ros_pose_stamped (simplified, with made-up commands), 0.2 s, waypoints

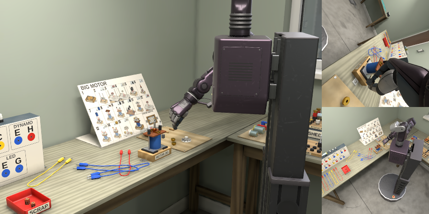R 286 -341 119, 36 -21 -91, 51 86 0, 2, tips 13 29 104, 14 49 105, 5 38 53, -8 35 48, -18 34 43. Base. Camera 84 1118 599, 17 -95 -26, -98 -18 0
pose: {position: {x: 0.2862, y: -0.3414, z: 0.1193}, orientation: {x: 0.257, y: 0.943, z: -0.055, w: 0.206}}
gripper: {position: 0.0016}
thumb: {thumb_x: 0.0125, thumb_y: 0.0288, thumb_z: 0.1042}
index: {index_x: 0.0136, index_y: 0.0486, index_z: 0.1051}
middle: {middle_x: 0.0055, middle_y: 0.0375, middle_z: 0.0533}
ring: {ring_x: -0.0081, ring_y: 0.0349, ring_z: 0.0477}
little: {little_x: -0.0180, little_y: 0.0342, little_z: 0.0434}
base: {forward: 0.0000, left: 0.0000, turn_left: 0.000}

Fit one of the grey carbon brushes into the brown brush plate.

pose: {position: {x: 0.3162, y: -0.3058, z: 0.1416}, orientation: {x: 0.253, y: 0.942, z: -0.055, w: 0.212}}
gripper: {position: 0.0000}
thumb: {thumb_x: 0.0137, thumb_y: 0.0403, thumb_z: 0.1002}
index: {index_x: 0.0149, index_y: 0.0384, index_z: 0.1015}
middle: {middle_x: 0.0055, middle_y: 0.0382, middle_z: 0.0526}
ring: {ring_x: -0.0089, ring_y: 0.0356, ring_z: 0.0469}
little: {little_x: -0.0179, little_y: 0.0349, little_z: 0.0427}
base: {forward: 0.0001, left: 0.0001, turn_left: 0.000}
